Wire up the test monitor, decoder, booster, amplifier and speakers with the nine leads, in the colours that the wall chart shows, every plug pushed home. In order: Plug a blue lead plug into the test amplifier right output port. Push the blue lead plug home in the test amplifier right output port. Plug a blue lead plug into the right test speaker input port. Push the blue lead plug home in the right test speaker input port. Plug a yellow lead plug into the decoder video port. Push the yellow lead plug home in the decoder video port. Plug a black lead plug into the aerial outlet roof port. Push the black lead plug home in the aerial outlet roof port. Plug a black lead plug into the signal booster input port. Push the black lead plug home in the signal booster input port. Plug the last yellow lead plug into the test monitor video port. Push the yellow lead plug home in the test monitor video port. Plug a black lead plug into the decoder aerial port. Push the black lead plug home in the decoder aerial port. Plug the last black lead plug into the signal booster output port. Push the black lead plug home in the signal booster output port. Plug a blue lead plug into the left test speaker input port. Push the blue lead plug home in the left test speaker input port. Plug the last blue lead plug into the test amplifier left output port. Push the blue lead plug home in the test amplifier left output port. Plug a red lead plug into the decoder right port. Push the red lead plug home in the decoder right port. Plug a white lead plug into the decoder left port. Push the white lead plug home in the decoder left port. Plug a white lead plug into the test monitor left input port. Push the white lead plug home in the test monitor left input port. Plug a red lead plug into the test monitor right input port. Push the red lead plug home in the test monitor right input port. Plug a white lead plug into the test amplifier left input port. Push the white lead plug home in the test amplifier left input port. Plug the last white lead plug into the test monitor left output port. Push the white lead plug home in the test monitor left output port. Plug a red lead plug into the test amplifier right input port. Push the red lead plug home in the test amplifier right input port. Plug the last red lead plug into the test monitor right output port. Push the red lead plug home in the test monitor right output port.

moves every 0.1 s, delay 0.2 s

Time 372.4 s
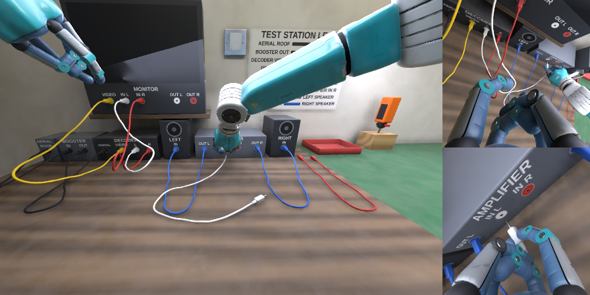C520 R508546369495577564505564424000t500518596i510500622m500484568r490500622e566479296 L443493325523575562526434570000t500483596i515500623m500516568r485500623e372443253 E500520

R499498503501501500500
R499499504
R499499504501501500500
R499498505500501500500
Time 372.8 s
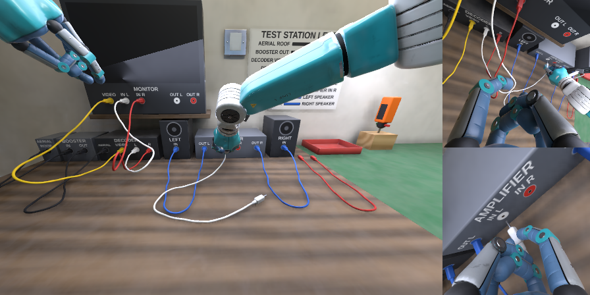C520 R508546370496576565504565424000t500518596i510500622m500484568r490500622e564480295 L443493325523575562526434570000t500482596i515500623m500516568r485500623e372443253 E500520

R499498505
R500499504
R501499504
R500498504
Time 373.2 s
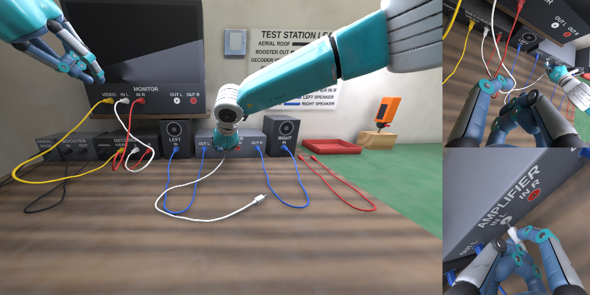C520 R507546373496576565504565424000t500518596i510500622m500484568r490500622e562481295 L443493325523575562526434571000t500482596i515500623m500517567r485500623e372443253 E500520

R500498505
R500499507
R501499508
hold
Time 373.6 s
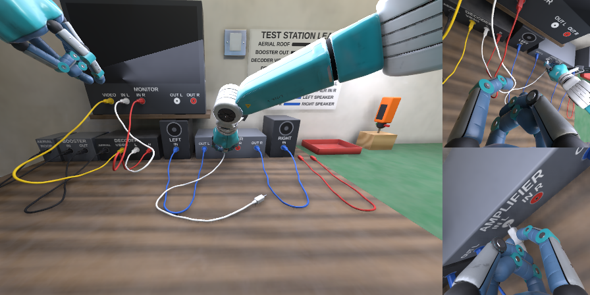C519 R507546375496576564504564424000t500518596i510500622m500484568r490500622e561482295 L443493325523575562526434570000t500483596i515500623m500516568r485500623e372443253 E500520

hold
R501499502
R501499500
R501499500
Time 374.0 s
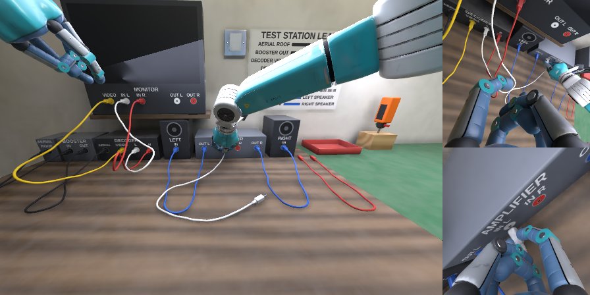C519 R507546375496577564504564424000t500518596i510500622m500484568r490500622e560482295 L443493325523575562526434570000t500482596i515500623m500516568r485500623e372443253 E500520

hold
hold
Ri509500500r492500500
Rr491500499
Ri509500499r491500499
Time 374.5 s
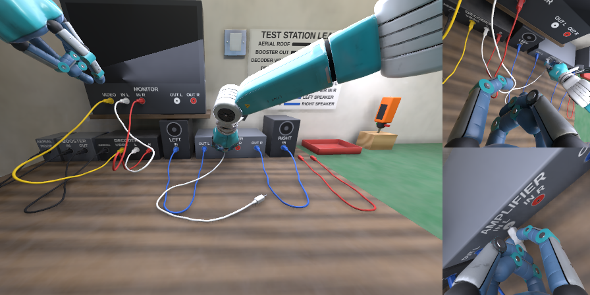C520 R507546375496576564504565424000t500518596i511500622m500484568r489500622e561482295 L443493325523575562526434570000t500483596i515500623m500516568r485500623e372443253 E500520

Ri506500500r494500500
Ri500500501r500500501
Ri497500502r503500502
R500498499
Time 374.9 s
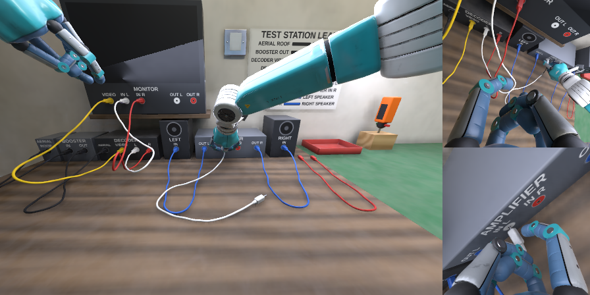C520 R507546375496576565504565424000t500518596i519500621m500484568r481500621e561482295 L443493325523575562526434570000t500482596i515500623m500516568r485500623e372443253 E500520

Rr503500501
hold
Ri499500500
hold
hold
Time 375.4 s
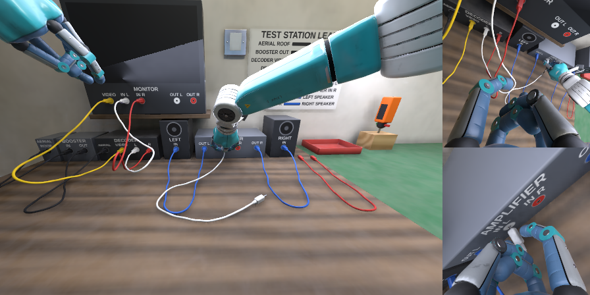C520 R507546375496576565504565424000t500518596i515500623m500484568r485500623e561482295 L443493325523575562526434570000t500483596i515500623m500516568r485500623e372443253 E500520

R500499493
R501500487
R501501487500501500500
R501502491
hold
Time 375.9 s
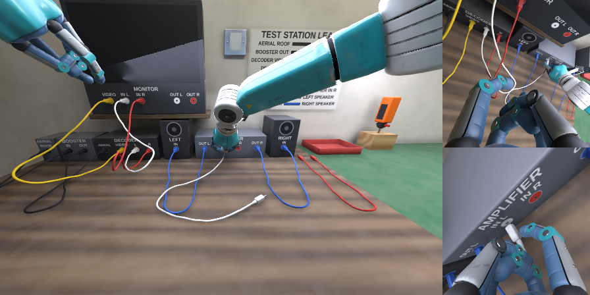C520 R508547372496576565504565424000t500518596i515500623m500484568r485500623e563481295 L443493325523575562526434570000t500482596i515500623m500516568r485500623e372443253 E500520

R500500498
hold
hold
Ri486500494r515500494
Ri482500490r518500490
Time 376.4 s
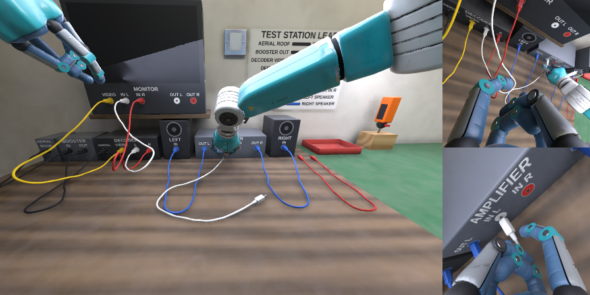C520 R508548370497576565503565424000t500518596i515500623m500484568r485500623e564481295 L443493325523575562526434571000t500483596i515500623m500516568r485500623e372443253 E500520

Ri483500490r517500489
Ri483500488r517500488
Rr517500488
hold
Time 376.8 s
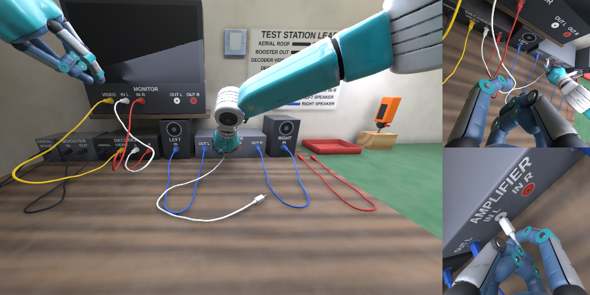C520 R508548370497576565503565424000t500518596i507500619m500484568r493500620e564481295 L443493325523575562526434571000t500482596i515500623m500516568r485500623e372443253 E500520

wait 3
R500499501
R501499504
R501498506
R502497508
R503497511
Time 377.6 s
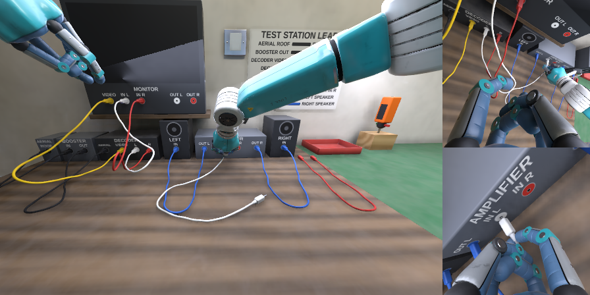C519 R508548371497577564503564424000t500518596i507500619m500484568r493500619e563482295 L443493325523575562526434570000t500483596i515500623m500516568r485500623e372443253 E500520

R504497513
R503497514
R503497514
hold
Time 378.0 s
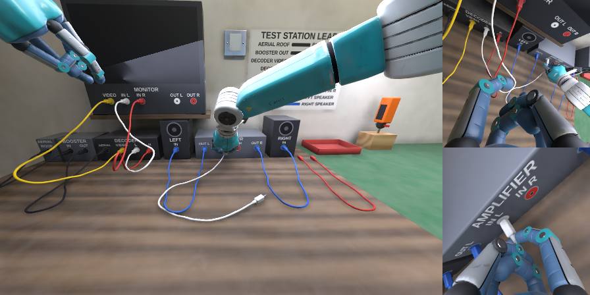C519 R508548373496577564503564423000t500518596i507500619m500484568r493500619e561483295 L443493325523575562526434570000t500482596i515500623m500516568r485500623e372444253 E500520

R503496512
R502497506
R502498500
R501498499
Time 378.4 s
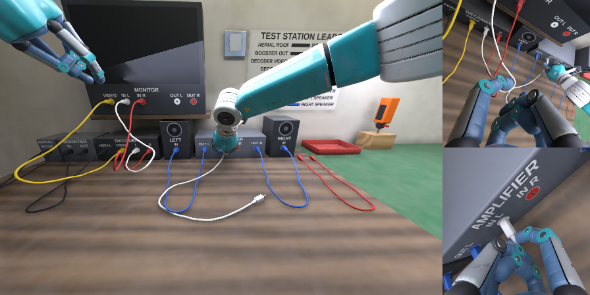C519 R507549373496577564503564423000t500518596i507500618m500484568r493500618e561483295 L443493325523575562526434570000t500482596i515500623m500516568r485500623e372444253 E500520

hold
hold
hold
Ri498500498r501500498
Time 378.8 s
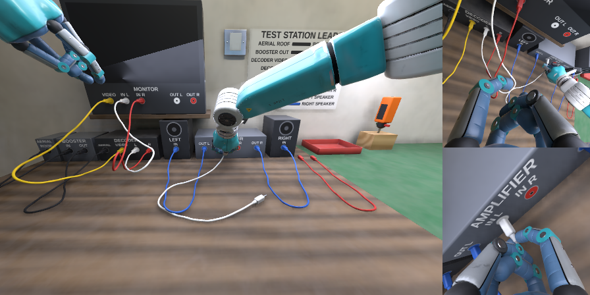C520 R507548372497576564503565424000t500518596i507500619m500484568r493500619e562482295 L443493325523575562526434570000t500482596i515500623m500516568r485500623e372443253 E500520

Ri509500499r491500499
hold
Ri509500499r491500499
Ri506500503r494500503
Ri500500504r499500504
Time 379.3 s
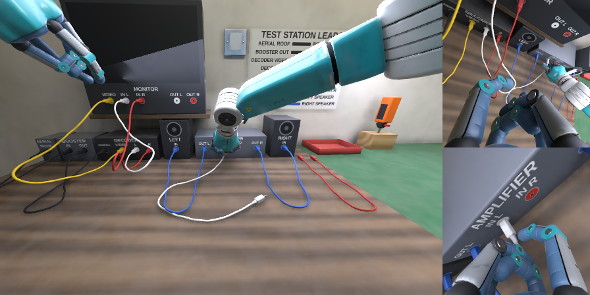C520 R508548373497576564503565424000t500518596i515500617m500484568r485500618e562482295 L443493325523575562526434571000t500482596i515500623m500517567r485500623e372443253 E500520

Ri496500502r503500502
Ri497500502r503500502
Ri499500502r501500502
Rr500500502
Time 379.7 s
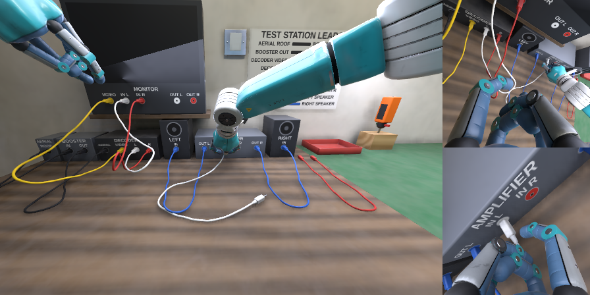C520 R508548373497576564503565424000t500518596i515500621m500484568r485500621e562482295 L443493325523575562526434571000t500482596i515500623m500516568r485500623e372443253 E500520

hold
hold
R502485486500498500500e513481503 L517505497
R505472473500496500500 L534511495500501500500
R516465470500495500500 L544514494500505500500
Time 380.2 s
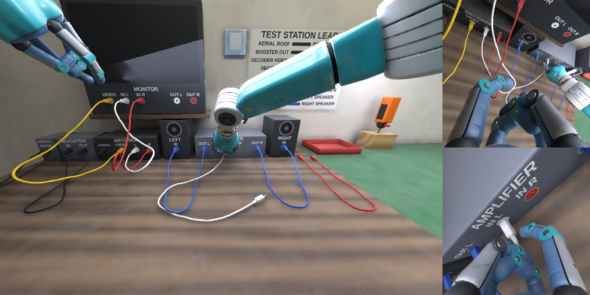C520 R508546370496576564504565424000t500518596i515500623m500484568r485500623e564479295 L446494325523575562526434571000t500482596i515500623m500517567r485500623e373443255 E500520

R525466471500494500500 L545515493500508500500
R531466474500494500500 L545516493500510500500e526502531
R534467475500494500500 L545517493500511500500
R536467476500494500500 L543520493500511500500
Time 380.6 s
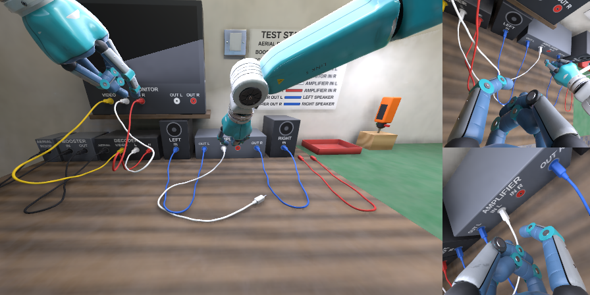C520 R517532359491576565510565425000t500518596i515500623m500484568r485500623e582465295 L465502323529575559533434568000t500483596i515500623m500516568r485500623e383444269 E500520

R536468477500494500500e545471482 L540525493499510499500
R536469477500494500500 L536530494499510499500
R536468477500494500500 L534533494500511500500
R535468477499494500500 L532535494501511500500e526525522
